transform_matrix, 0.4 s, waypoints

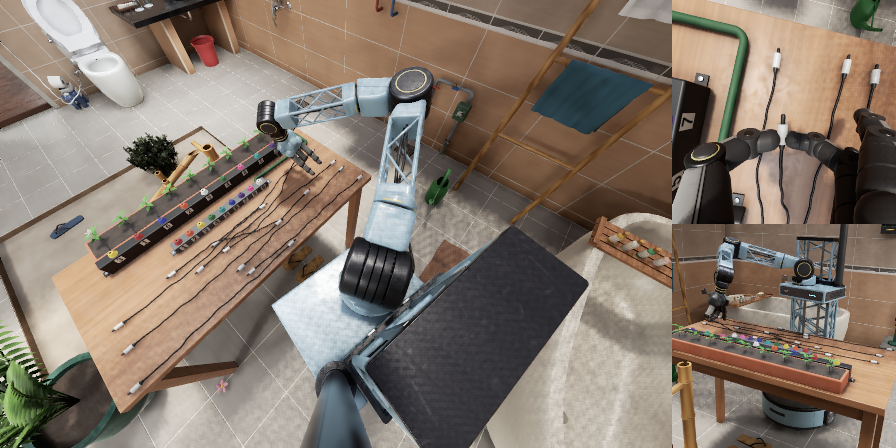R 714 -169 74, 10 -32 -94, -94 -34 2, 5, tips 0 -17 158, 30 99 175, 0 11 161, -30 99 176. Base. Camera -8 163 830, 39 -30 -87, -61 -79 0
matrix: 0.329 -0.939 0.099 0.714 -0.883 -0.343 -0.320 -0.169 0.334 0.018 -0.942 0.074; gripper: 0.005; thumb: 0.000 -0.017 0.158; index: 0.030 0.099 0.175; middle: 0.000 0.011 0.161; ring: -0.030 0.099 0.176
base: 0.000 0.000 0.000

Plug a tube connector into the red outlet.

matrix: 0.245 -0.917 0.316 0.704 -0.910 -0.330 -0.252 -0.061 0.335 -0.226 -0.915 0.131; gripper: 0.000; thumb: 0.000 0.001 0.147; index: 0.030 0.094 0.177; middle: 0.000 -0.017 0.141; ring: -0.030 0.107 0.170
